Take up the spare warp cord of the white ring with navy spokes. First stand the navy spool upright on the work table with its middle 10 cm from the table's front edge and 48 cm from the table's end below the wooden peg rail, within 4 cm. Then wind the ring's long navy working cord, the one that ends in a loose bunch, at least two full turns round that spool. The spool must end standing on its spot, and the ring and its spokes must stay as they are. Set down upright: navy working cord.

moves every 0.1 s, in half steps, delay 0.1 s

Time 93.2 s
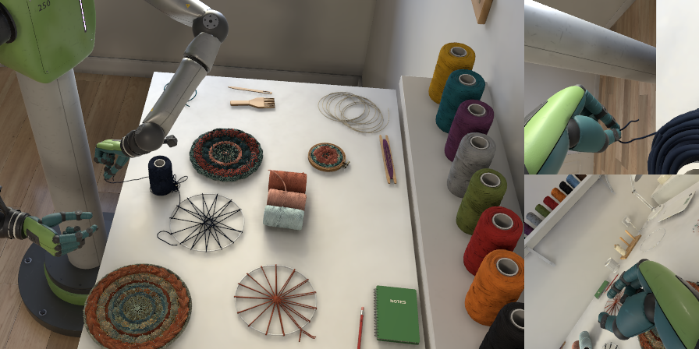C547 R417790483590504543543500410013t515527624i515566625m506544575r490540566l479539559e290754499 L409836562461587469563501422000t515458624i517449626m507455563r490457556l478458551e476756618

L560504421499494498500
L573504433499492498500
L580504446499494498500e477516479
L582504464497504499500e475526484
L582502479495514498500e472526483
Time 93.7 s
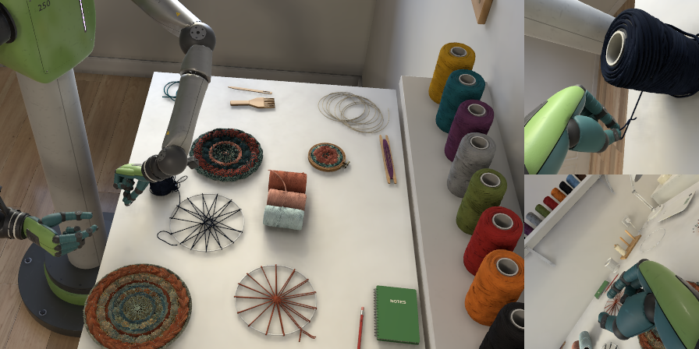C547 R417790483590504543543500410013t515527624i515566625m506544575r490540566l479539559e290754499 L428837539463587467567500426000t515458624i517449626m507455563r490457556l478458551e468759608

L574502491495526498500e471520479
L560502500493534498500e468512472
L550502506491536499500e474500471
L545502511490538502500
L539502513490538502500
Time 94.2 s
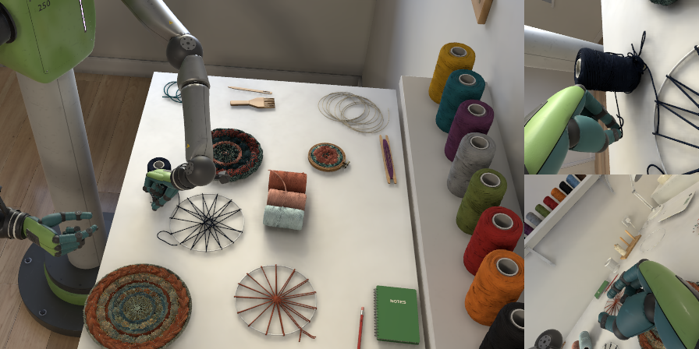C547 R417790483590504543543500410013t515527624i515566625m506544575r490540566l479539559e290754499 L446838538456585472548496412000t515458624i517449626m507455563r490457556l478458551e460763602

L533502513489536504500
L529502514490536506500
L525502516490536508500
L524502518490536508500
L527504526490534506500
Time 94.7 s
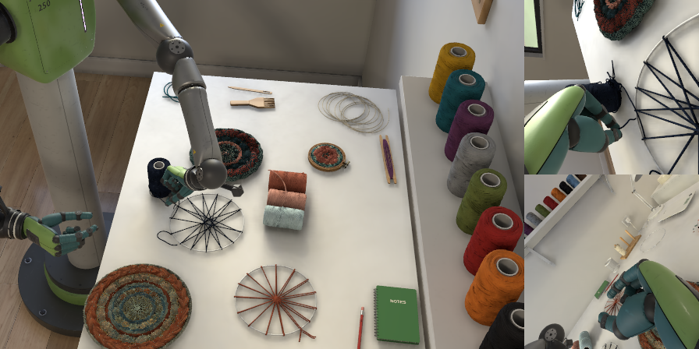C547 R417790483590504543543500410013t515527624i515566625m506544575r490540566l479539559e290754499 L454838542442580481516488402000t515458624i517449626m507455563r490457556l478458551e455762596

L526506533485534506500
L522510541482532505500
L515512550487524505500
L508510555493514503500
L500510556496508501500e548492557
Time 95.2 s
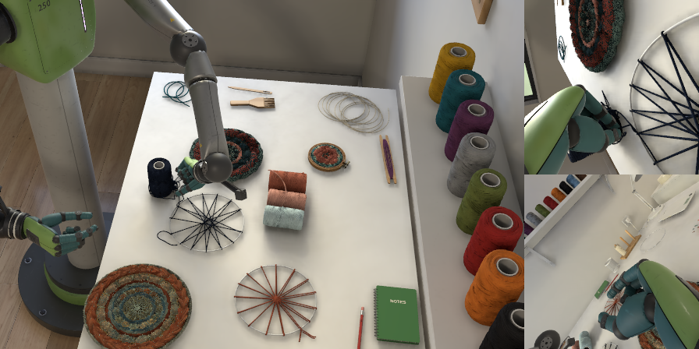C547 R417790483590504543544500410013t515527624i515566625m506544575r490540566l479539559e290754499 L460840552434574490487476404000t515458624i517449626m507455563r490457556l478458551e465761605

L494510552500506500500
L493506533
L498502511501500502500
hold
hold
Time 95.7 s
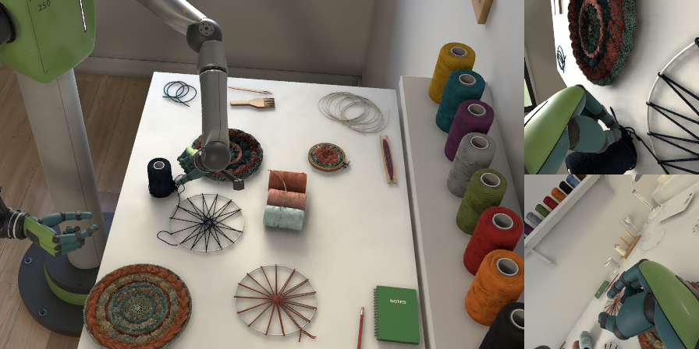C547 R417790483590504543543500410013t515527624i515566625m506544575r490540566l479539559e290754499 L459842563433574492483474405000t515458624i517449626m507455563r490457556l478458551e473760616

hold
R504510511497494503500
R511520524492486507500
R518532536487480511500
R523542547484474513500
